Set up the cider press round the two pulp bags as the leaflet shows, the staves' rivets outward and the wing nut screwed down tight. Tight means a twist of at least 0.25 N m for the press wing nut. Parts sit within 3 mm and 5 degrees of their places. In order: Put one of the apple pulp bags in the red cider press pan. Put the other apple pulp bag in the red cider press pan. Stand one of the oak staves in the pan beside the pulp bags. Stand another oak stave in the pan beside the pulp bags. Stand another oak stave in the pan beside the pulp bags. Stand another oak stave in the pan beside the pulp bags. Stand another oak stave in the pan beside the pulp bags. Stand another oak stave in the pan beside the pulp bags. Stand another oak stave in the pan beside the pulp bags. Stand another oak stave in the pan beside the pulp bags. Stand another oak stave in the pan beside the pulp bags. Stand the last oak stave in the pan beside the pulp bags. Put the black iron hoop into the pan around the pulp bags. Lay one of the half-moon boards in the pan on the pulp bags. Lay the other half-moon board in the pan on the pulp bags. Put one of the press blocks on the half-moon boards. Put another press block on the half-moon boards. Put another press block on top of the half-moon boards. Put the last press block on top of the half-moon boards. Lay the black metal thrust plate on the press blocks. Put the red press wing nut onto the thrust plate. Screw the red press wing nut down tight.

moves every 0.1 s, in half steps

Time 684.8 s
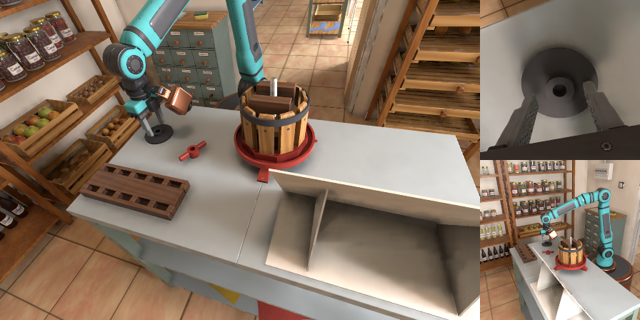C548 R414622401500600500540500592056

R500528502
R500518502
hold
R502500502
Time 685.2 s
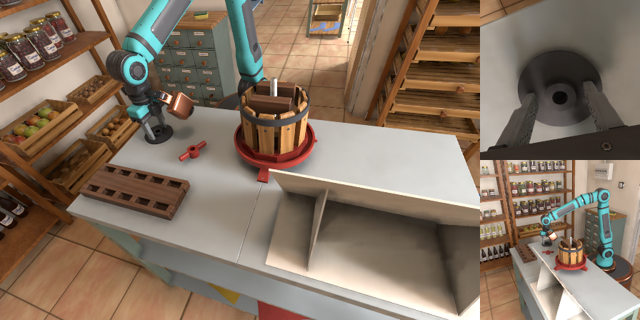C548 R414625401500600500540500592056

R502498502500498500460
R502498502500498500460
R502498502500500500460
R502498502500500500490
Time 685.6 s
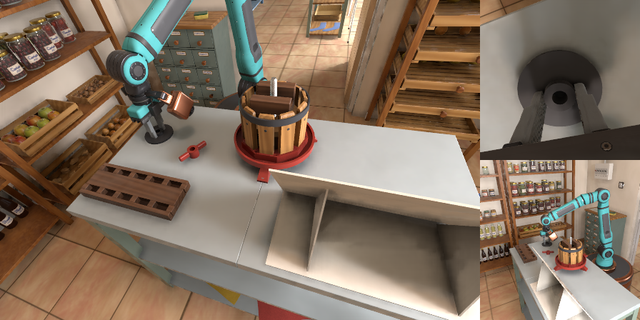C548 R414625401500600500540500592036

R502494502500500500490
R504480502500500500490
R512460499
R536430492
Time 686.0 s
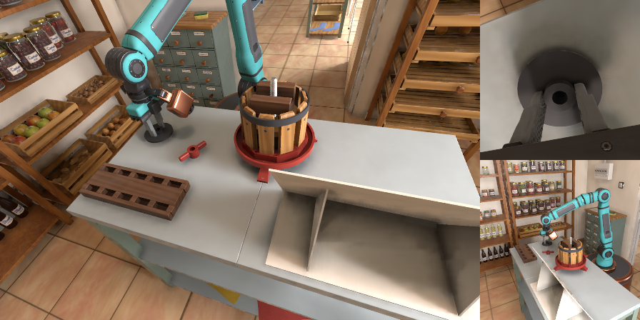C548 R415622400500600500540500592036

R565406484
R591392477
R607386472
R614390469
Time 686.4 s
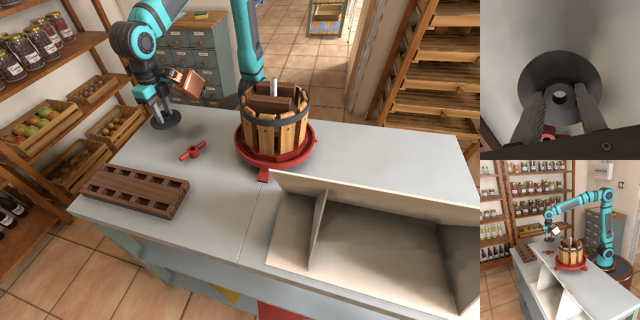C548 R429605396499600500540500592036

R618394469
R620398469
R622400469
R622400469
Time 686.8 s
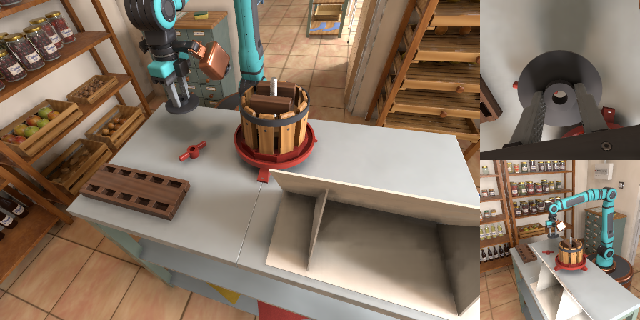C548 R449589391499600500540500592036

R624404467
R626406466
R630410464
R634416466
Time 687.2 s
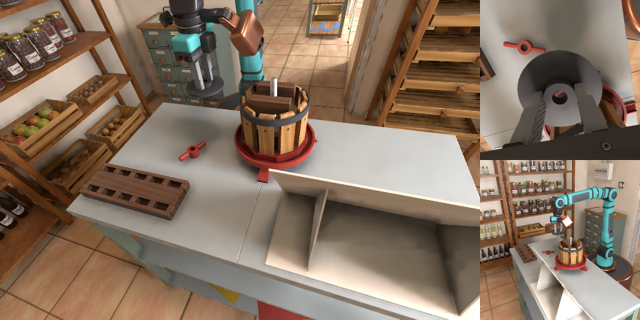C548 R470574385499600500540500592036

R636422464
R640432464
R642442462
R642458462
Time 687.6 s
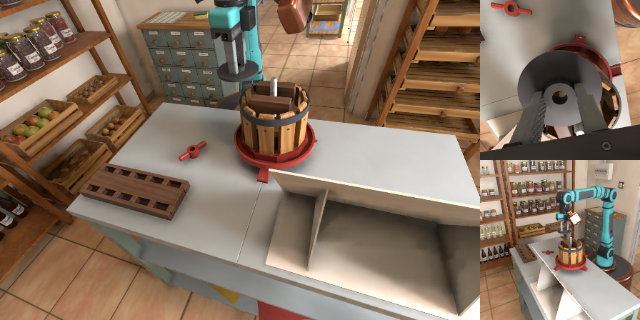C548 R494563379499600500540500592036

R636474464
R607496472
R571510482
R534512492
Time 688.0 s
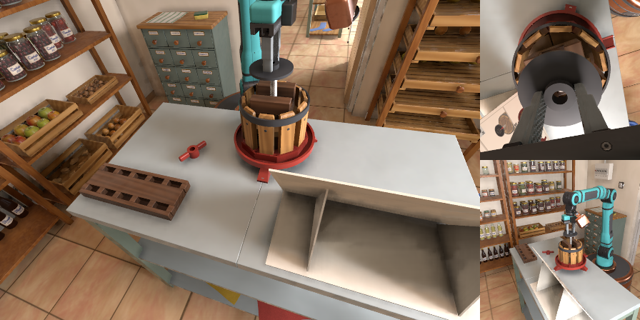C548 R511563374499600500540500592036

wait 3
R500496502
hold
hold
R498496502
hold
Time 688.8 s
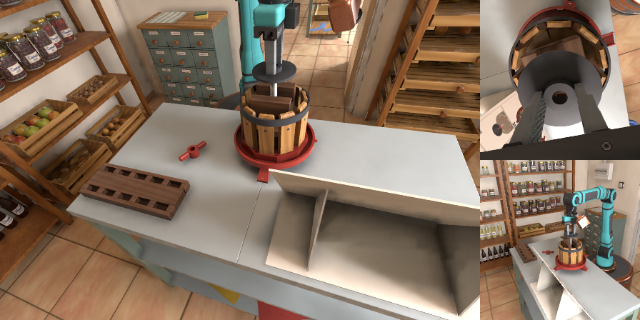C548 R511564374500600500540500592036

hold
R500508502
R498520504
R498528502
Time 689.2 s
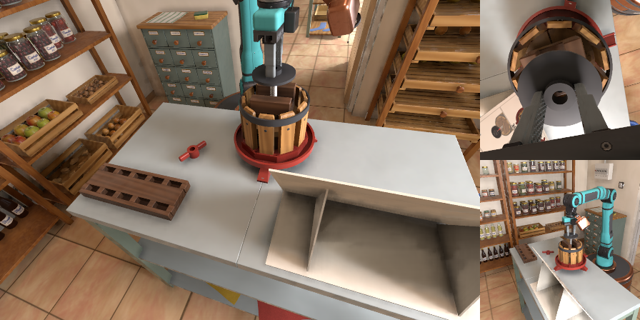C548 R511566374500600500540500592036

R500528502
R500534502
R500542502
R500540502
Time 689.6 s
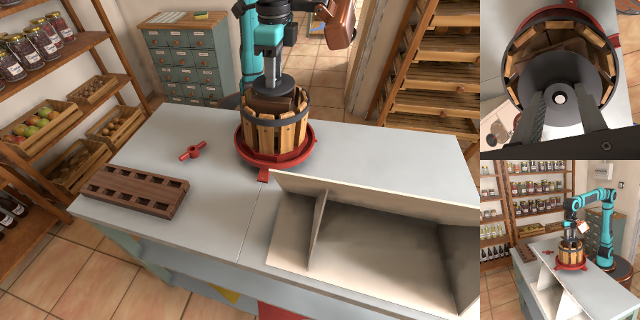C548 R511573374500600500540500592036

R500530502
hold
hold
hold
R500500502500500500514
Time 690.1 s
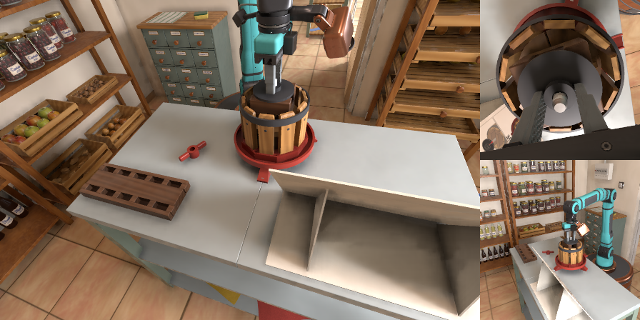C548 R511576374500600500540500592036

hold
hold
hold
R500496502
R500482502
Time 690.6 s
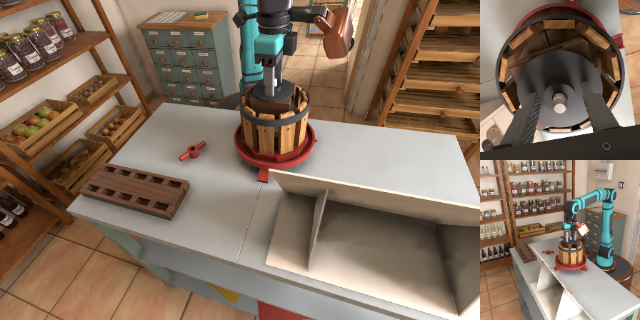C548 R511576374500600500540500592050

R496466502500498500500
R482452501500490500500
R460450502500480500500
R430470502500462500500
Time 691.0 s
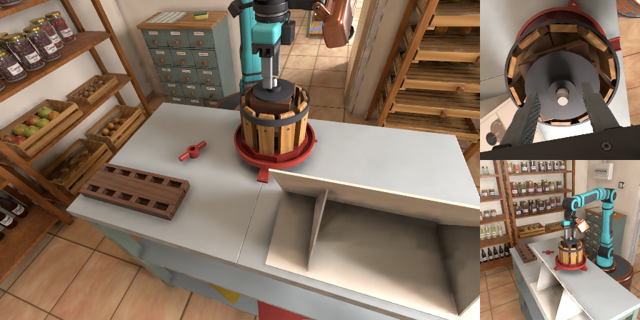C548 R509570374500600500535500594050

R406496502500450500500
R390524501500440500500
R384540499500438500504
R384552501500438500500
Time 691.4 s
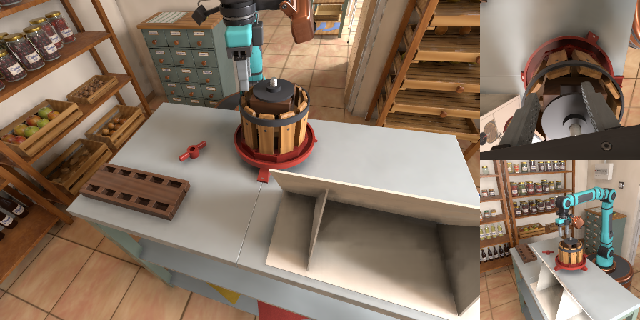C548 R492572374500600500504500600054

R386556501500440502500
R388562501500440502500
R392568500500442502500
R394576500500444502500
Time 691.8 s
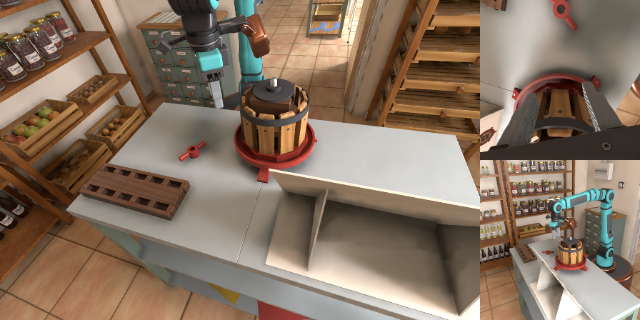C548 R473582373500600500469500595054

R398584502500446502500
R406592502500450502500
R416604501500454500500
R432614500500462500500
